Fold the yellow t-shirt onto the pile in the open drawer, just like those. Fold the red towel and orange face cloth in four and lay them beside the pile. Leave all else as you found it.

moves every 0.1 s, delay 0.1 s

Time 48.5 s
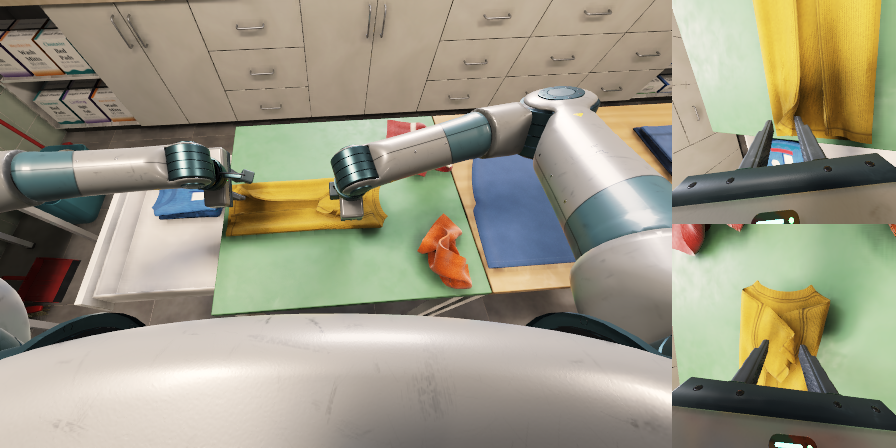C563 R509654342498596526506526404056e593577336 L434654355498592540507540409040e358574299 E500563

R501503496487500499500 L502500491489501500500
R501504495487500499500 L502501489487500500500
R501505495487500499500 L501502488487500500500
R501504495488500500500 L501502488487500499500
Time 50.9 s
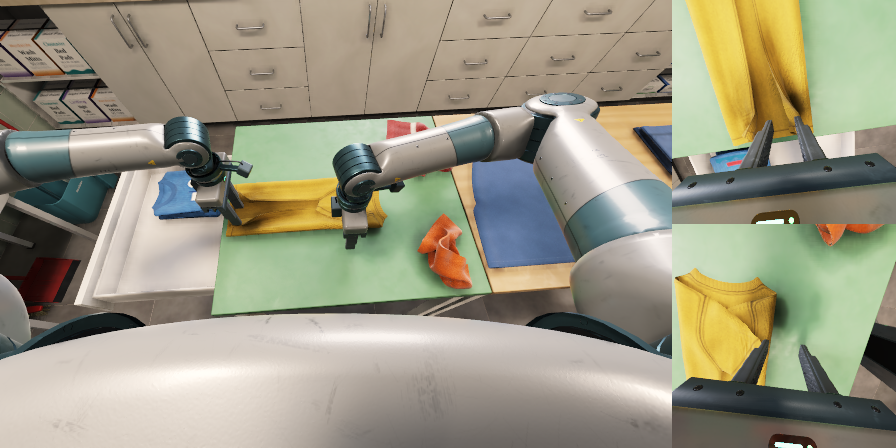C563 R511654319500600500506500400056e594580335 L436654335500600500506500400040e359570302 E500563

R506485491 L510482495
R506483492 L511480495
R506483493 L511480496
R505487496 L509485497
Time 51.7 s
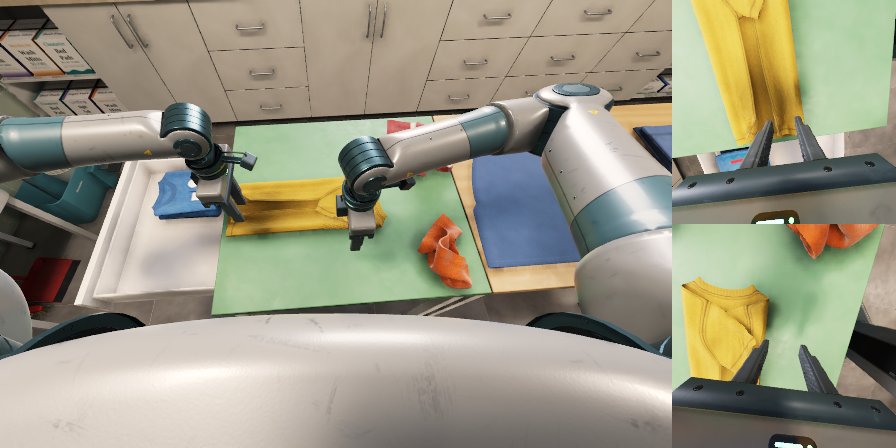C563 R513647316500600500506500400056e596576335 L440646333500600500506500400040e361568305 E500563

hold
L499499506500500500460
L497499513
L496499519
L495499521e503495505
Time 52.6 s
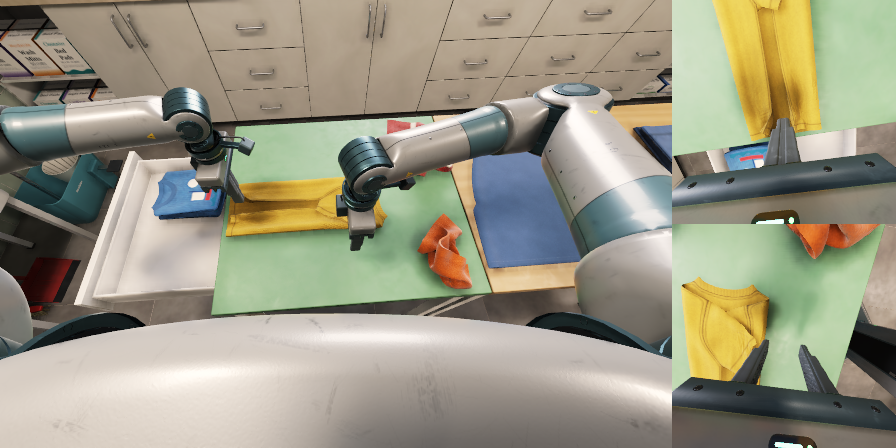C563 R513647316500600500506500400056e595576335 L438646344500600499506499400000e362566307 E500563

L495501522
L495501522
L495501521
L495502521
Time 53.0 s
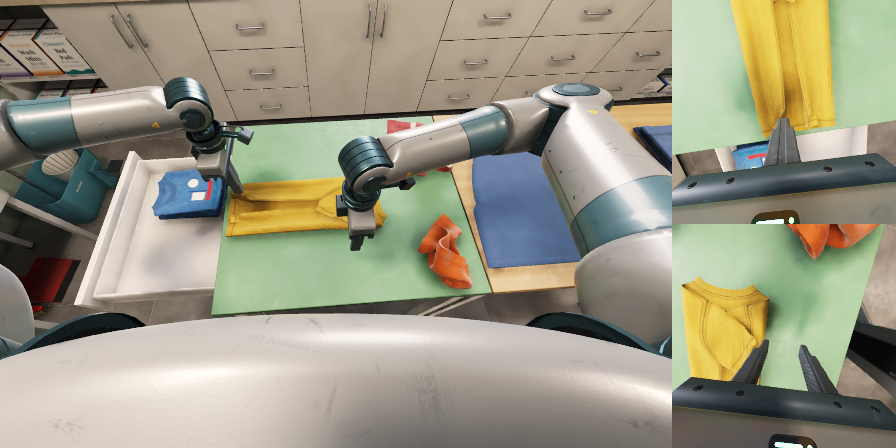C563 R513647316500600500506500400056e595576335 L436647351500600499506499400000e364566309 E500563

L495504521
L496505521
L496507520
L497509518
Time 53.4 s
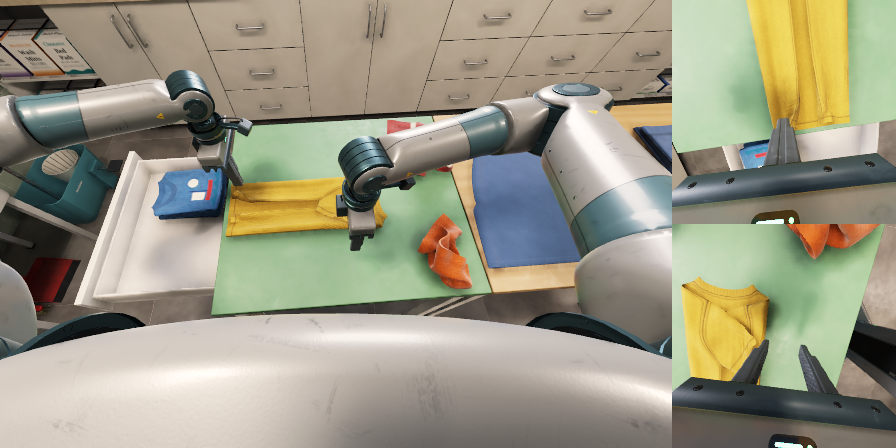C563 R513647316500600500506500400056e595576335 L434649358500600499506499400000e366567310 E500563

L497510512
L498511507
L498512502
L499512500
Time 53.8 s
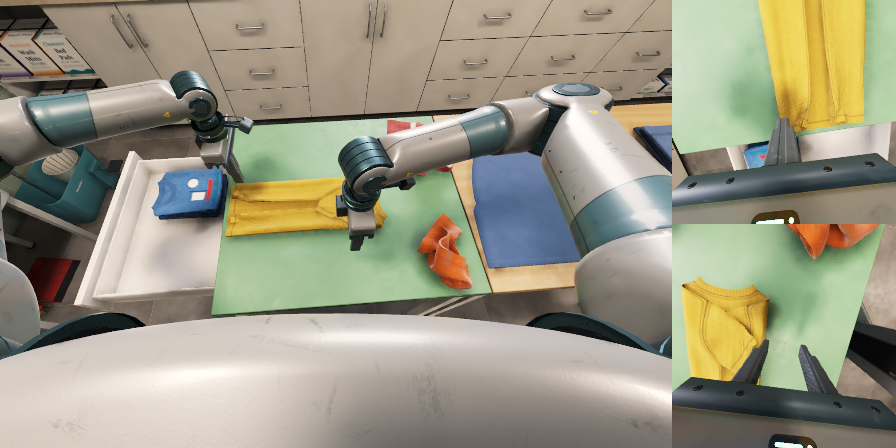C563 R513647316500600500506500400056e595576335 L433653362500600499506499400000e367568311 E500563

L499511499
L500509498
L500506496
L499503493
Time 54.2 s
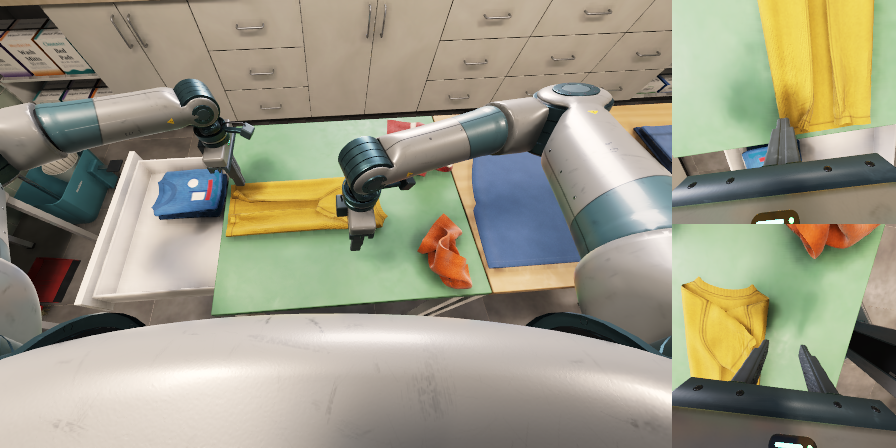C563 R513647316500600500506500400056e595576335 L433657362500600500506500400000e367570311 E500563

L499501490
L499501487
L499501486
L499500485e495499495
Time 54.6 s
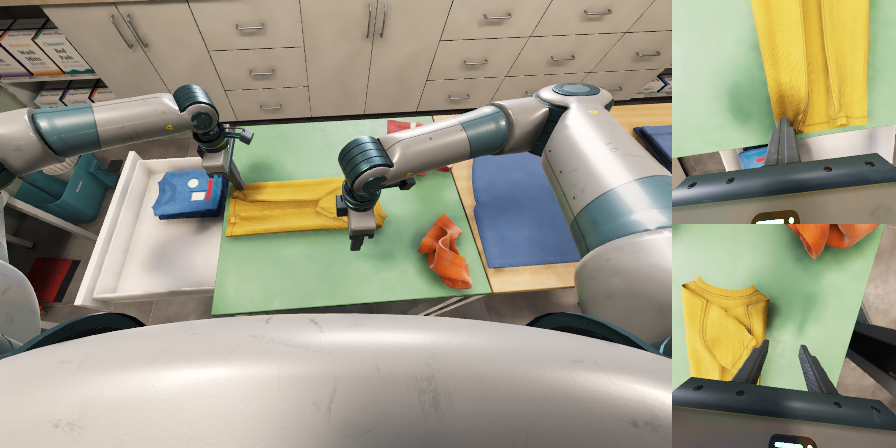C563 R513647316500600500506500400056e595576335 L432657358500600500505500400000e365571309 E500563

L499500487e496496497
L499499488e497498497
L500499489e497499497
L500499490
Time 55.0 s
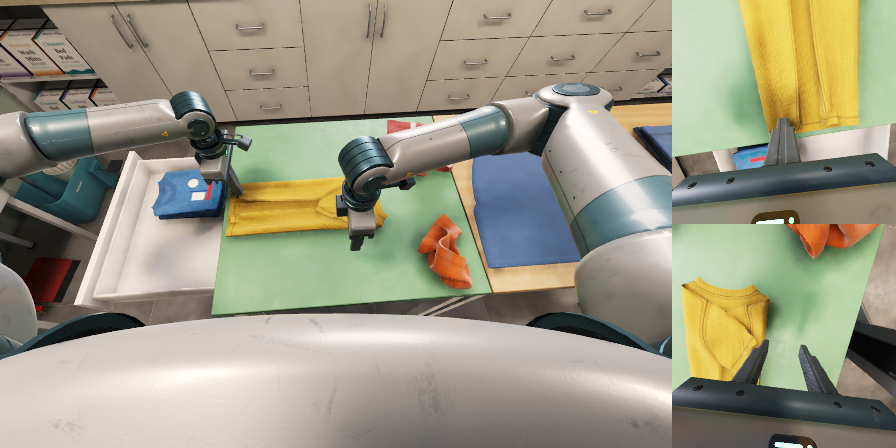C563 R513647316500600500506500400056e595576335 L431658354500600500506500400000e364570307 E500563

L500500490
L499500491
L500500491
L500499492
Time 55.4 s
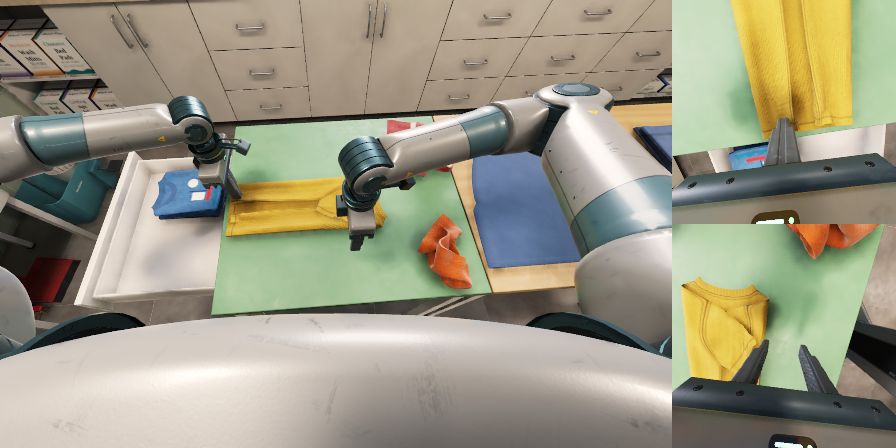C563 R513647316500600500506500400056e595576335 L431658352500600500506500400000e362570306 E500563

hold
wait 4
L501499499
L501501499
L501503499
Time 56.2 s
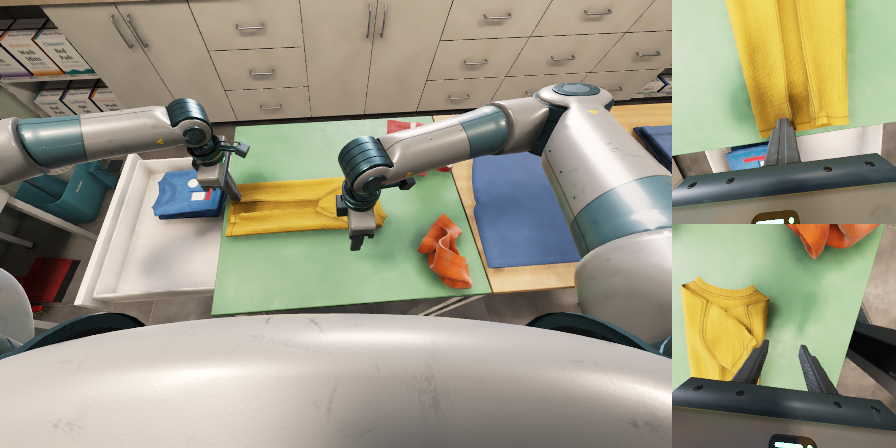C563 R513647316500600500506500400056e595576335 L431658351500600500506500400000e362570305 E500563

L501504499
L501505499
L501505499
L501505499
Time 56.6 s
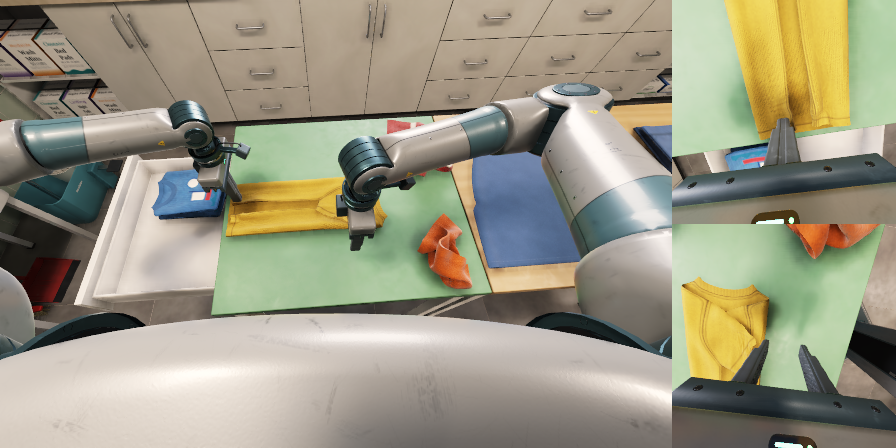C563 R513647316500600500506500400056e595576335 L431660351500600500506500400000e362571305 E500563

hold
L501499499
hold
hold
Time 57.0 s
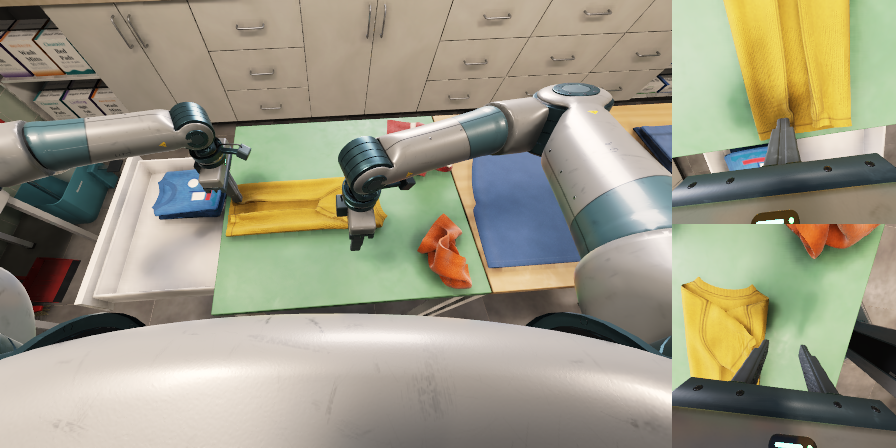C563 R513647316500600500506500400056e595576336 L431660351500600500506500400000e362571306 E500563

hold
hold
hold
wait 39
R497498499501497500480 L501495499
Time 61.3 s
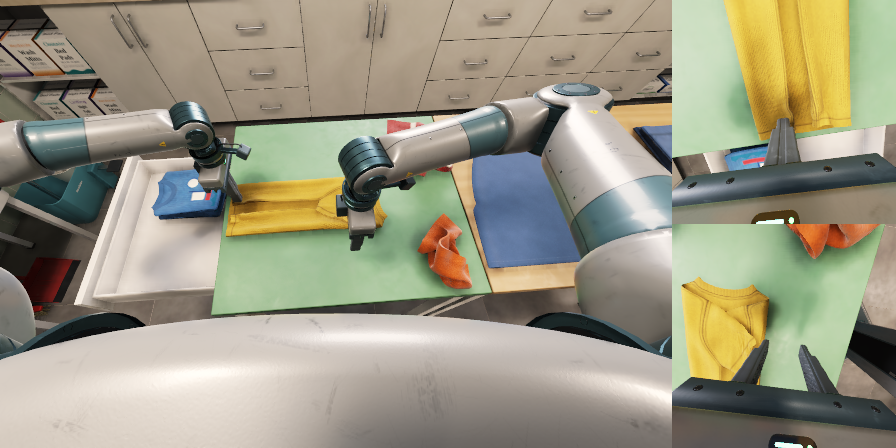C563 R513647316500600500506500400056e595576336 L431660351500600500506500400000e362571306 E500563

R492498499501493500500 L501491499
R488497500502490500500 L501488500501499500500
R486497500502489499500 L501487500
R485496500502488499500 L501486501
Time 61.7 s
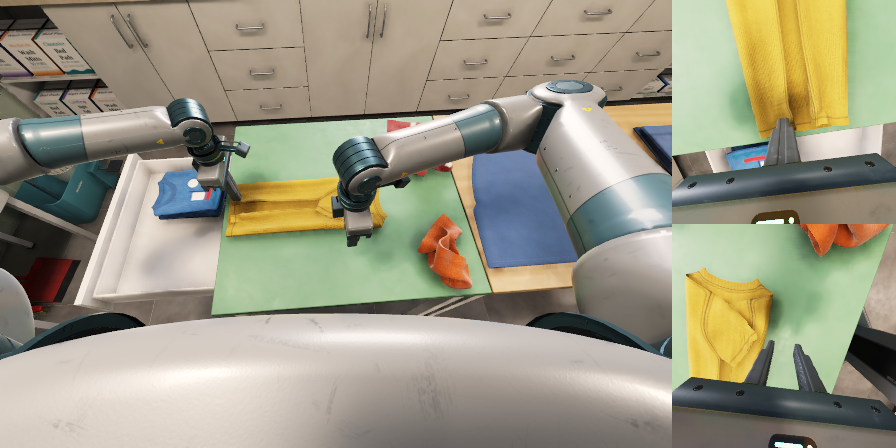C563 R510647316500600502515502401036e591575337 L431657351500600500506500400000e362570305 E500563

R484496500502487499500 L502487501
R482496500502486500500 L502489502500495501500
R481497501502486500500 L501491502499490501536
R479497501502485500500 L501492504498484501500
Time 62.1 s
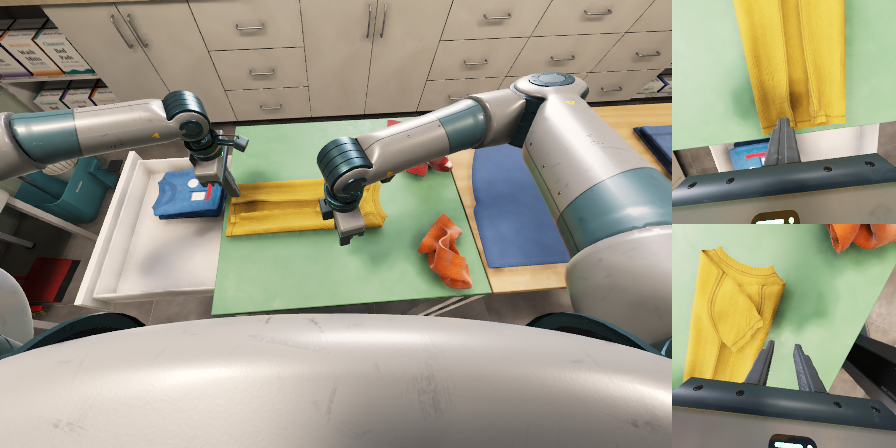C563 R504646317500600504530504405036e584574339 L431653352500600500511500401009e362568306 E500563

R478497501502484499500 L501492506497481501500
R477497501502484499500 L501493507497480501500
R476497502503483499500 L501493509497479501500
R475498502503483500500 L501493510497478501500
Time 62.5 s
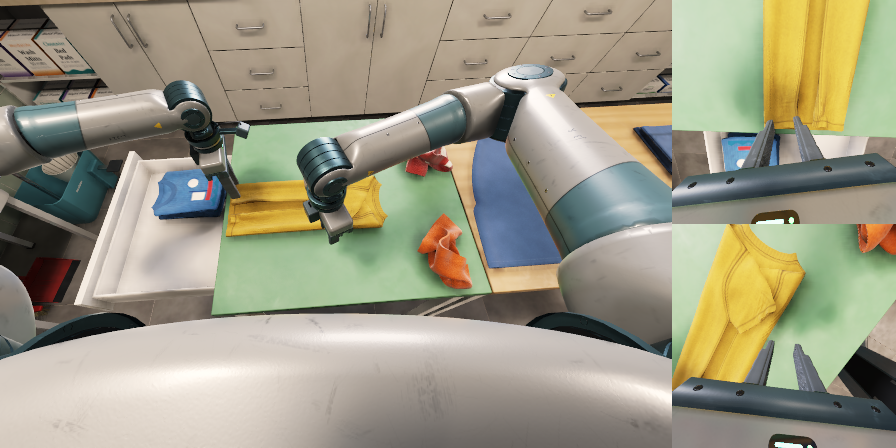C563 R496645317501600506547505412036e575572341 L431651354499600497532497405036e364568308 E500563

R474498502503482500500 L501493510497477501500
R472498501503482500500 L502494510497476502500
R471498501503481499500 L502495510497476502500
R469499502503481499500 L502496508497476502500
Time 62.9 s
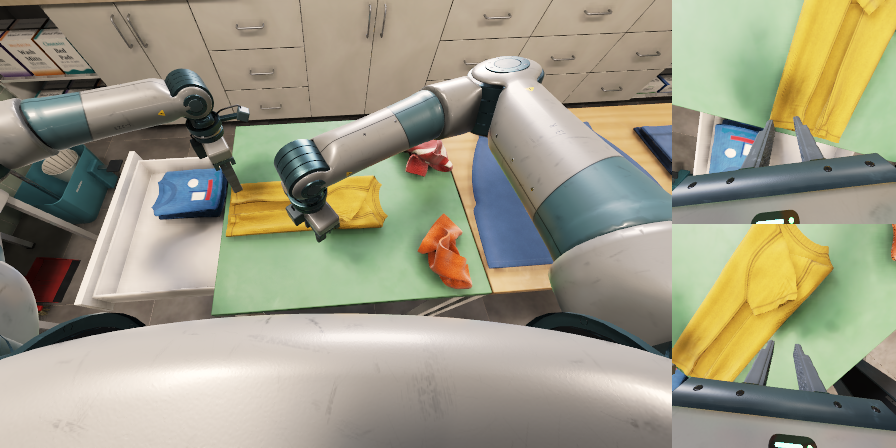C563 R487645318500600510564508424036e565570343 L432650358499600493557494418036e366569311 E500563

R467499502502481498500 L502497505498475501500e506500506
R465500503502480498500 L502498503498475501500e505500505
R463500503502480498500 L502498501499476502500
R461501504502480498500 L502499500499476502500
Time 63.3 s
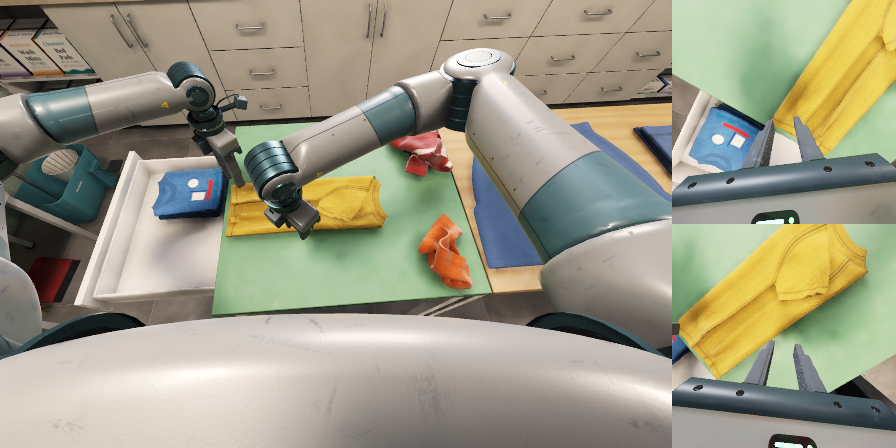C563 R476645319500599512580507440036e553567343 L432649359500599490578493437036e368568312 E500563

R460502504502480498500 L502500499500477503500
R460502504502480498500 L502501499500476503500
R460502504503480498500 L502501499500477503500
R462502504503480498500 L502501499500477502500
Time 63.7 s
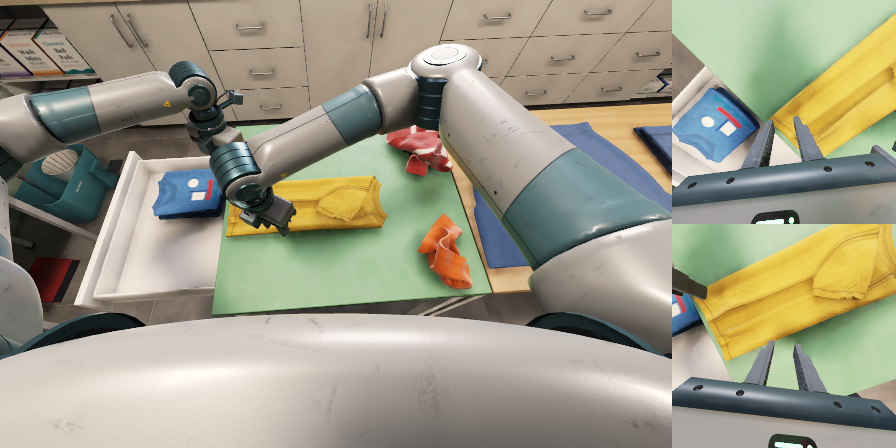C563 R462646321500599514592505460036e540565341 L433650359500599489592496460036e369569312 E500563

R464503504503480498500 L502502499500477502500
R467504504502480498500 L502502498500477503500
R470504505502481498500 L502502498500478503500
R474503505502484498500 L502502499500479503500
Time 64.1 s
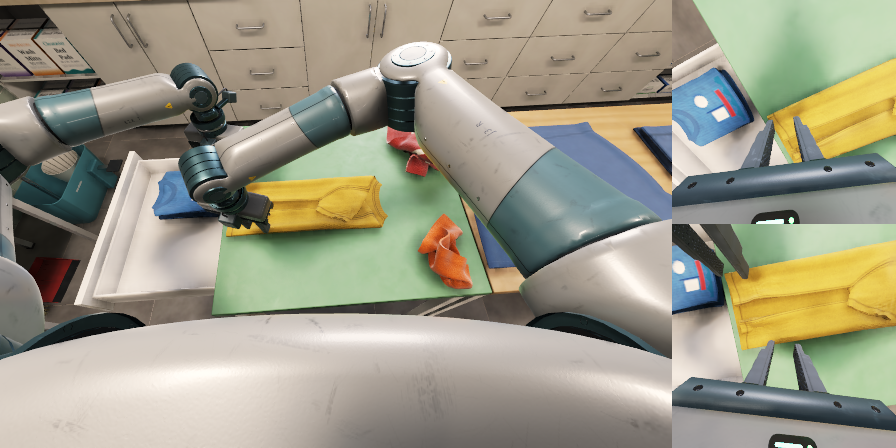C563 R451647323500599516598503482036e530564339 L433651359500599489599499486036e369571312 E500563

R478503504501487499500 L502502499500480502500
R481504503501490499500 L501503499500485502500
R483506503501493500500 L501503499500490501500
R484507503501494500500 L501503499
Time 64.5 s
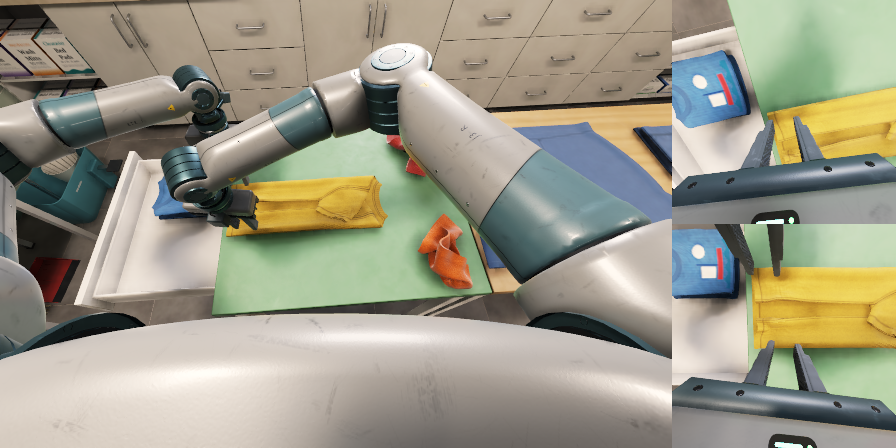C563 R443649324499599517600502495036e523564336 L433652359500599489600501505036e369572312 E500563

R486508503500495500500 L501503499
R487508503500496500500 L501504499
R489508502500496499500 L501504498
R490508503500496499500 L501504498
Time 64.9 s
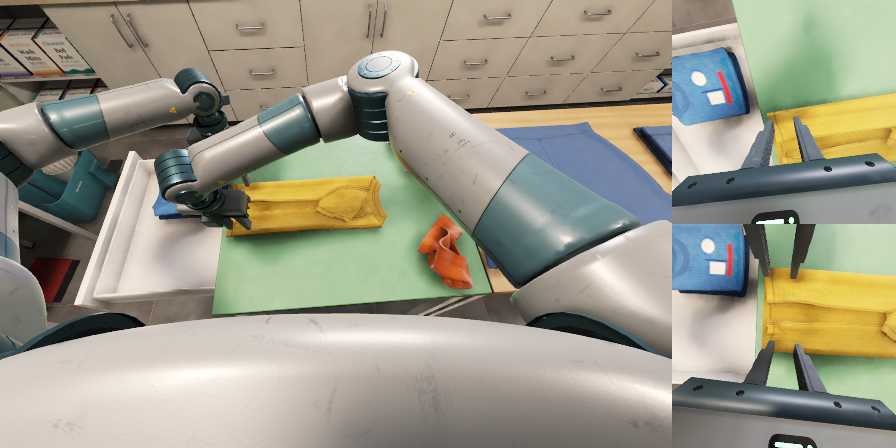C563 R439652326499599517600501501036e519565334 L433654359500599489600501506036e370573312 E500563

R492507503500496500500 L501504498
R493507502500496500500 L501504498
R495506502501497500500 L501504499
R497505501
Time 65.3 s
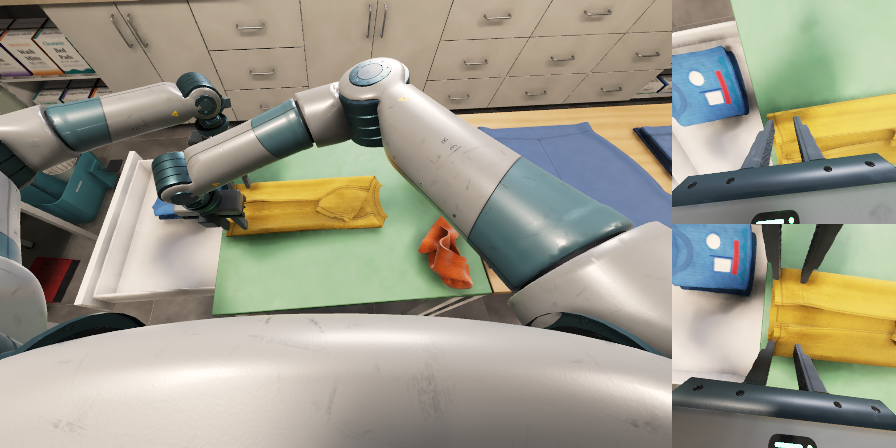C563 R436655327499599517600500505036e517567333 L433655359500599489600501506036e370574312 E500563

hold
R500500499
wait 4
R502502497 L500503498
R503506494 L499507498
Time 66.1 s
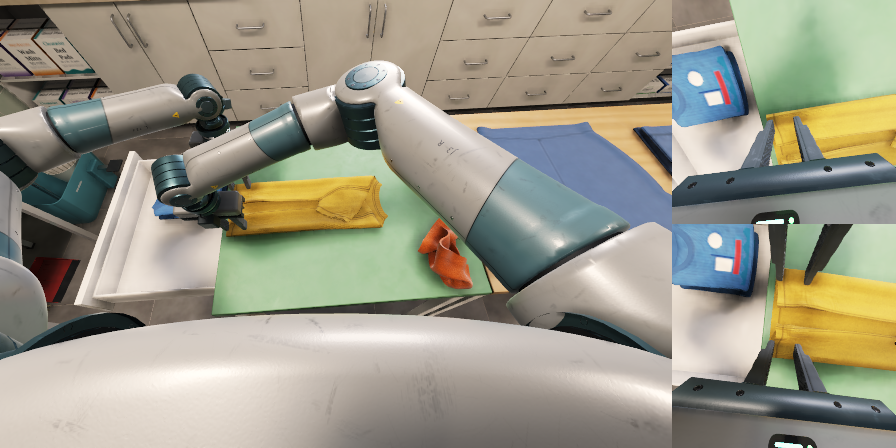C563 R435656327499598518600500506036e516567333 L433656359500599489600501506036e370574312 E500563

R503510494 L499511498
R502511496 L500511499
R501509498 L501509499
R501506499 L501506499
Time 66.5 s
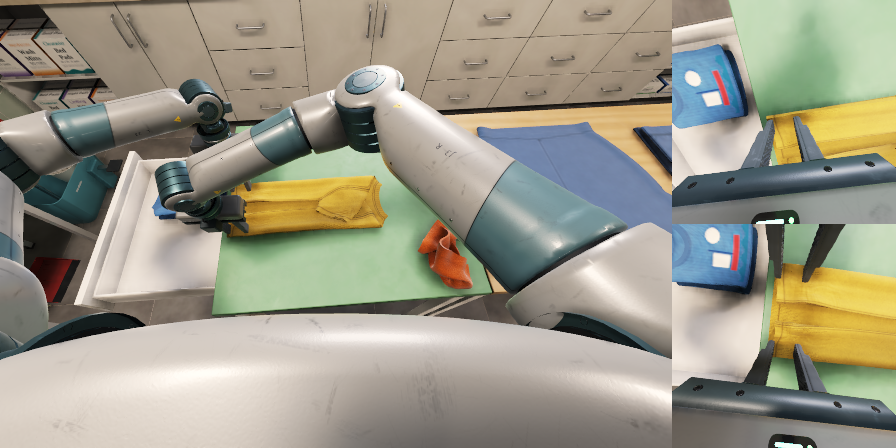C563 R436659326499598518600500506036e516569332 L433659359500599489600501506036e370576312 E500563

R502504500 L502504499
R503502500500499500495 L503503499500500500495
R504502500 L504502499
R505502500500500500495 L504502499500500500491
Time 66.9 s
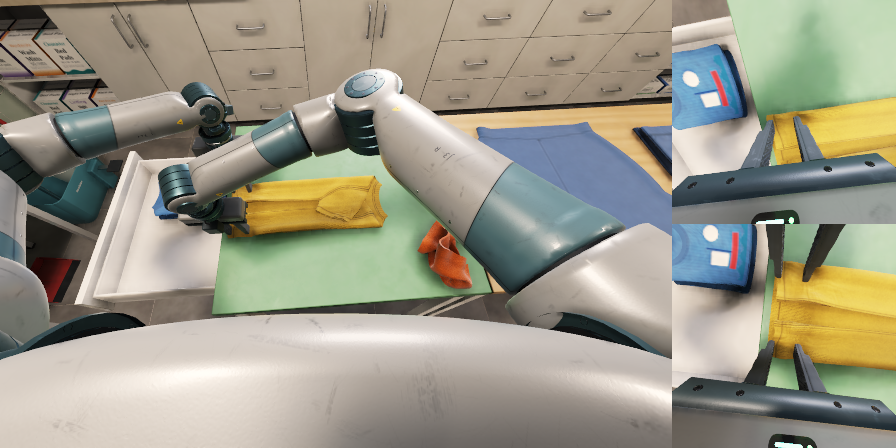C563 R436660326499598518600500506031e516570333 L433660359500599489600501506031e370576312 E500563

R505502500 L504502499
R505501500500500500496 L504502498500500500497
R505501500 L505501498
R506502500500500499495 L504501498500500500495
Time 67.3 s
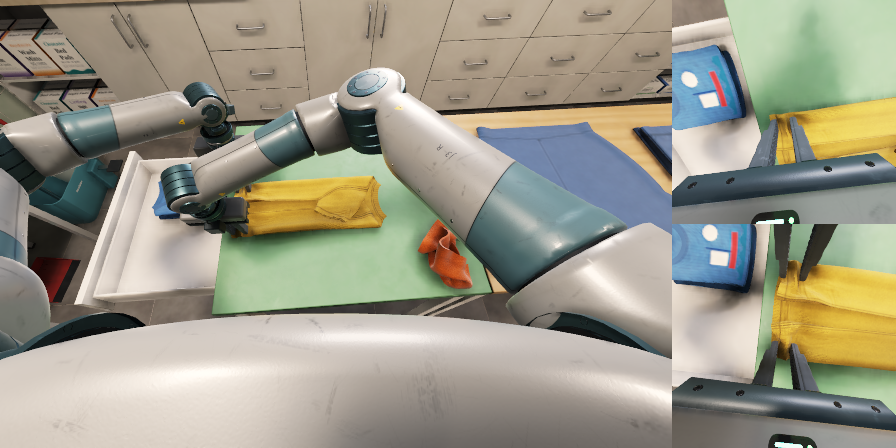C563 R437660326498598518600501506022e518569333 L434660359500599489600501506023e371576313 E500563

R506502500 L505501499
R506502500500500499495 L504502499500500500495
R506501500 L505501499
R505501500500500500496 L504501499500500500496
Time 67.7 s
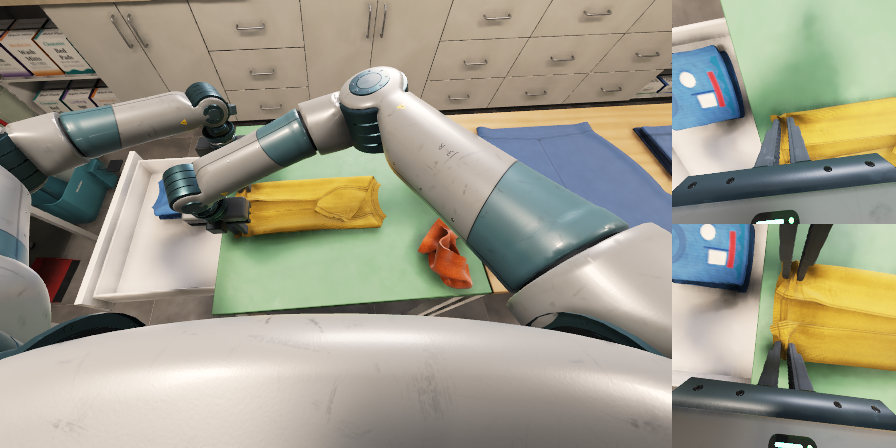C563 R438660326499598517600500506013e518569334 L435660359500599490600501506013e371576313 E500563

R505502500 L504502499
R505502500500500500497 L504502499500500500497
hold
L503501498
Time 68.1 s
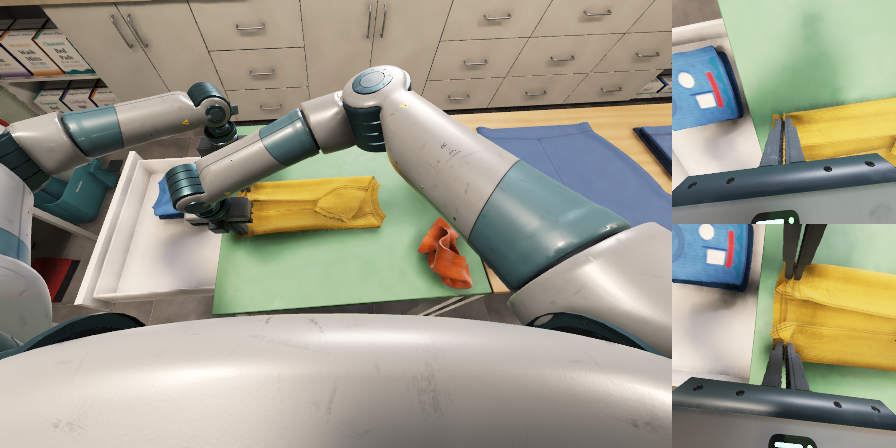C563 R439660326498598517600501506007e519569334 L436660359500599490600501506005e372577314 E500563

hold
R502501500 L502502498
hold
hold
hold
R502502500
hold
L501501499
hold
R502501500 L501502499
hold
hold
R502502500
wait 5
R502501500
L501501498
hold
R502502500 L501502498
hold
hold
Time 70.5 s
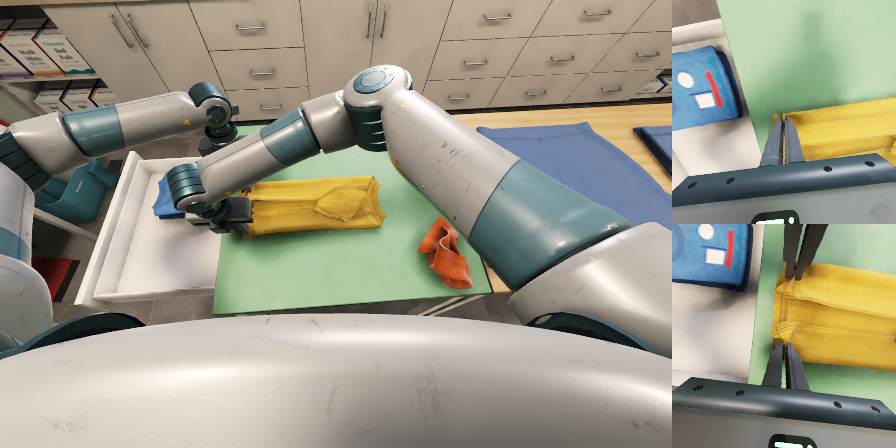C563 R439660326498598517600501507007e519569334 L436660359500599490600501506005e372577313 E500563

hold
hold
R502501500
hold
hold
R502502500
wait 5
R502501500
hold
hold
R502502500
hold
hold
hold
hold
R502501500
hold
R502502500
hold
hold
R502501500
hold
R502502500
hold
hold
R502501500
hold
hold
R505498500 L503498499
R507494501500501500500 L506494499499500501500
R510490501500501501500 L509490499
R511486501500500502500 L511486500500500502500
R513483500500500502500 L513483500501500502500
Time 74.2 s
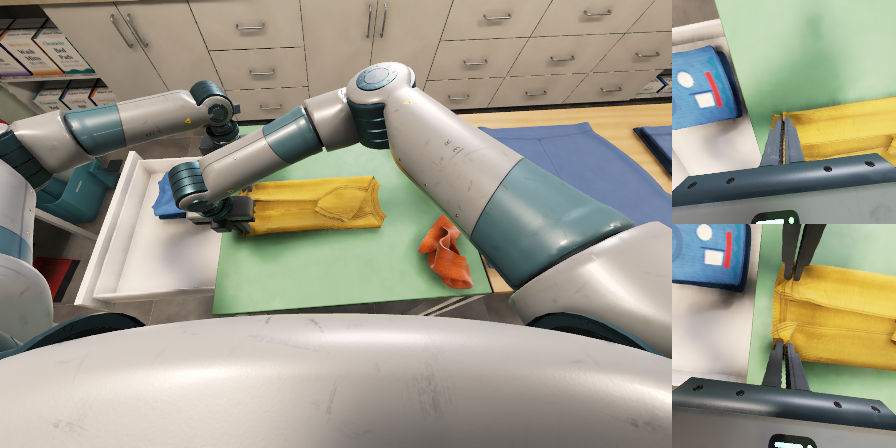C563 R441658326498598517600501506007e522567335 L438658359499599489600502506004e374576315 E500563

R513481499500500502500 L514481499501500503500
R515479500500500502500 L515479500
R516477500500500503500 L516477500500500503500
R518476500500500503500 L517476500500500503500
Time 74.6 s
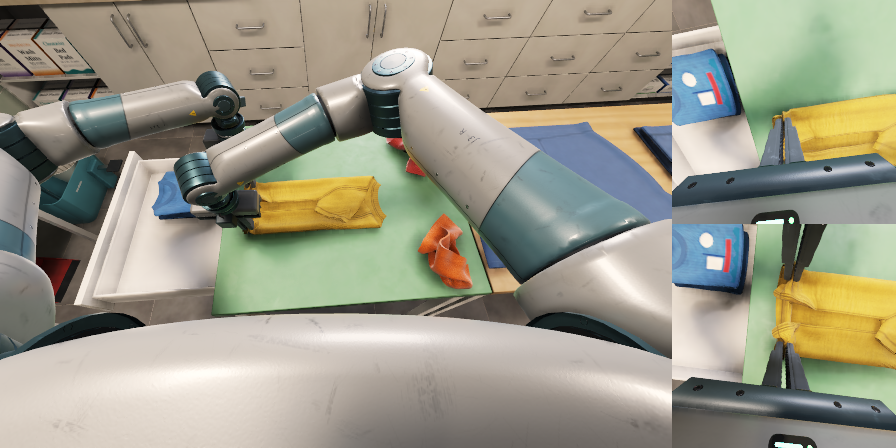C563 R445652326495598517600504506007e528563338 L442652359496599490600504506004e376574318 E500563

R519475500500500503500 L518475500500500504500
R520474500501500503500 L520473501501500504500
R520473500501500504500 L521472501500500504500
R522473501500500504500 L522472501500500504500
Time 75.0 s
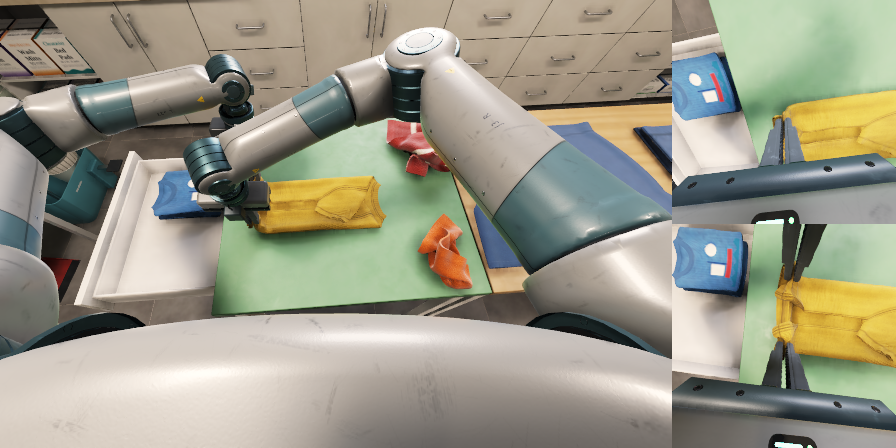C563 R451644327492598518600507506006e536558341 L448644360492599490599508506004e382570323 E500563

R523473501500501504500 L524472500500500504500
R524473501500501504500 L525473500501500505500
R525473501500500504500 L525473500501500505500
R526474501500500505500 L526474500501501505500e528479520
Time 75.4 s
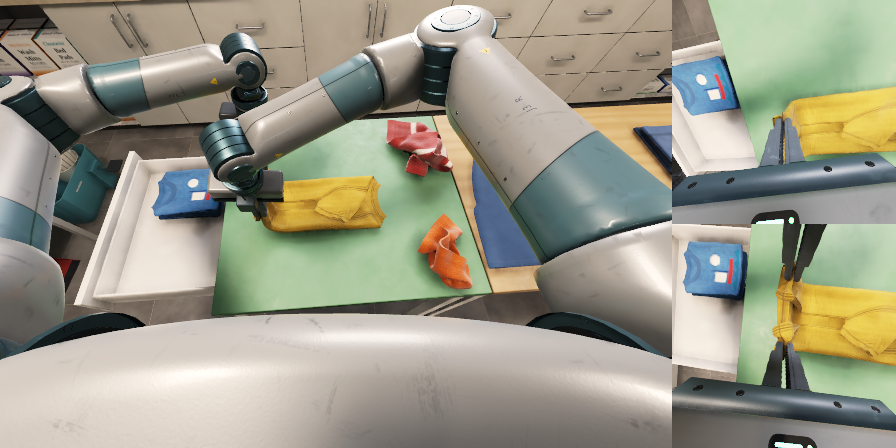C563 R458635327487597518599512506006e547553344 L456635360488599491599513506004e389566329 E500563

R527475501500500505500 L526475501500501505500e528471520
R528478500500501505500 L527477501501500505500e529471519
R528479500500500505500 L528479501500500505500e531471518
R528482500500500505500 L529481501501500505500e534474517
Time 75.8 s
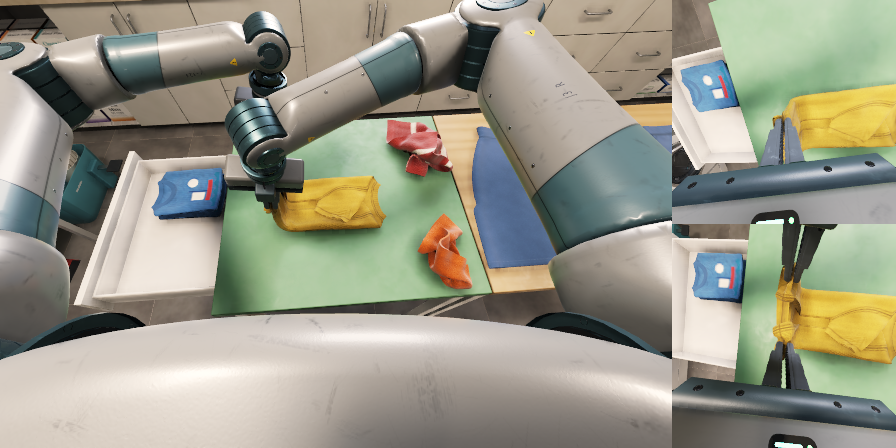C563 R467627328481596518598518506006e559549345 L464627361482598492598518506004e398557335 E500563

R528484501501500505500 L529484501501500505500e536476516
R529488501501500505500 L529487501501500505500e538475515
R529491501500501505500 L529491501501500505500e539476514
R529495501500501505500 L529495501501501505500e539482512
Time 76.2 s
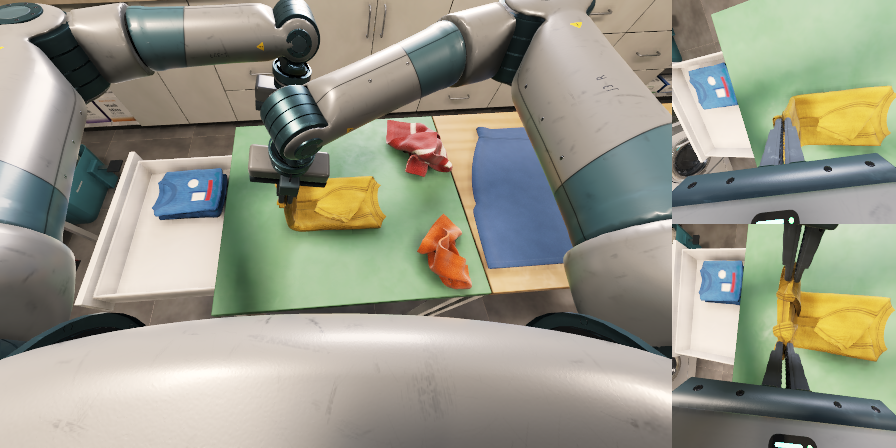C563 R476623329475595519597524506006e573548344 L473623361477597492597524506004e410549340 E500563

R529498501500501505500 L529498501501501505500
R529502501500500505500 L529501501501501505500
R529506501500500505500 L528504501501500505500
R528508501500500505500 L528508501501500505500e543497507
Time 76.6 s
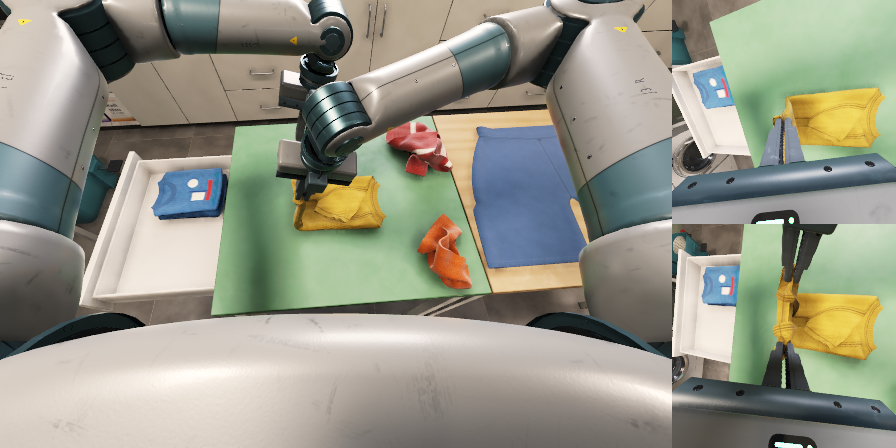C563 R485622329470593519595530505006e587550342 L482622362471595493595530505004e423546343 E500563

R528511500500500504500 L528511501501500505500e544495506
R527514500501500505500 L527513501501500505500e542495504
R527516500501500505500 L527515501501500505500
R526519500500501505500 L525518500501501504500
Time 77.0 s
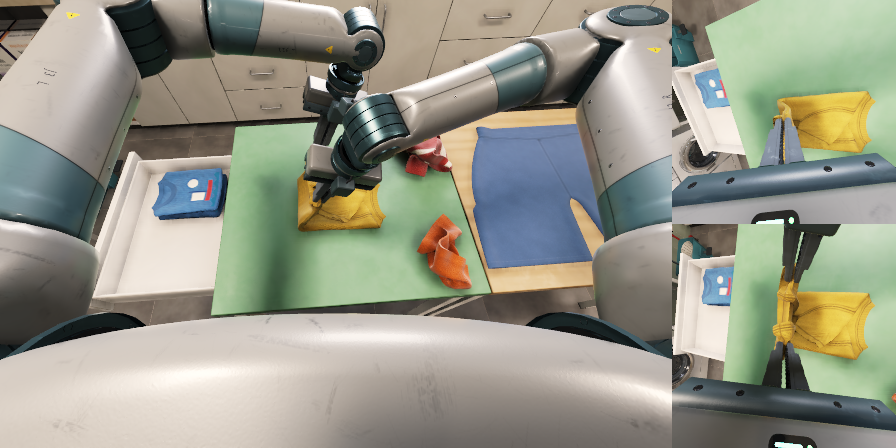C563 R494626330465591520594535506006e600556337 L491626363465593494593535506004e436545345 E500563

R525519501500501504500 L525519501501501504500
R523521501500501504500 L523520501501501504500
R522522501501500504500 L523522501501500504500
R522522500501500504500 L521522500501500504500
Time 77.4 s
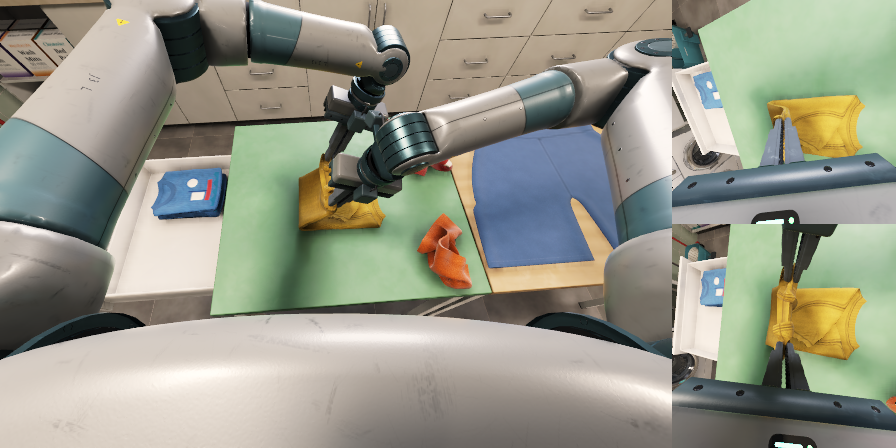C563 R502632330460590520592540505006e613562331 L499632363460592495591540505004e449549345 E500563

R521522500500500504500 L521522500501500504500
R520522500500500504500 L519521500501501504500
R518522500500500504500 L518522500501501503500
R517521500e524510480 L517520500501501503500
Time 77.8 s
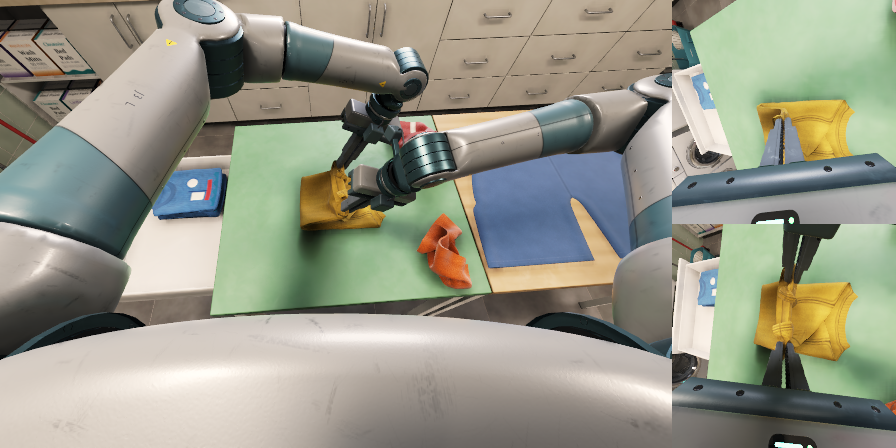C563 R509640331456587520590544505006e623568323 L507640364456589495589545505004e460555343 E500563

R516519500500501503500e521510480 L516519500
R514517501501501503500e519507482 L514518501501500502500
R513517500 L513517501501500502500
R512515500501500502500 L512515500501500502500
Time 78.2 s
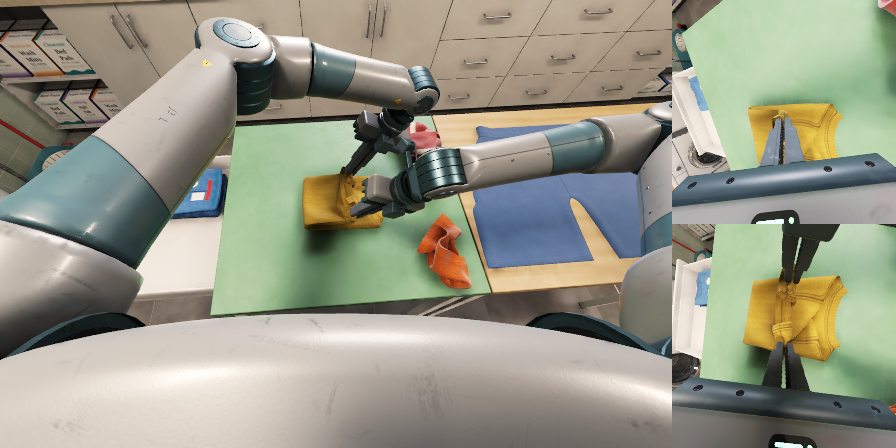C563 R515647331453586521588547505006e629571317 L512647364453588496588547505004e468560341 E500563

R511514500500500502500 L511513500501501502500
R509512500500500502500 L509511499501501502500
R507510500 L507509499
R504506499 L504506499
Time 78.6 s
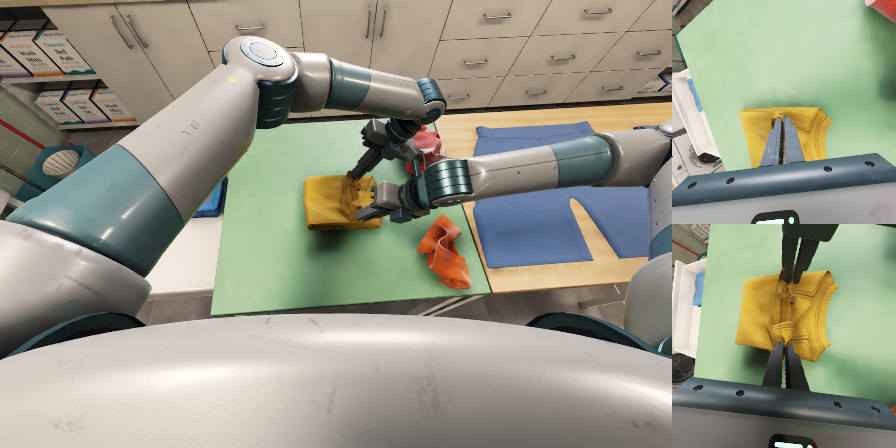C563 R518652332451585521587549505006e633573312 L516652364451587496587550505004e474564339 E500563

hold
L500500499
L499499499500500500500
hold
